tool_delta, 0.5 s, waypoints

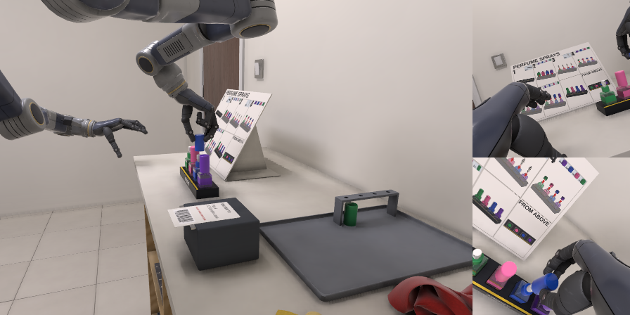R -102 160 891, 0 100 -1, 94 0 35, 18, tips 15 30 124, 23 64 125, 5 64 125, -10 43 56, -22 41 51. L -364 221 1111, 73 66 -15, -67 66 -33, 96, tips 15 12 123, 21 -106 124, 4 -106 125, -13 -107 122, -28 -104 102. Base. Camera 1149, 0 24 97, 100 -1 0

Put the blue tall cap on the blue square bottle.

R504498507500501499485t502518494i499490497m501493497r500499500l501500500 L500500500500500500500t500500500 B500500500
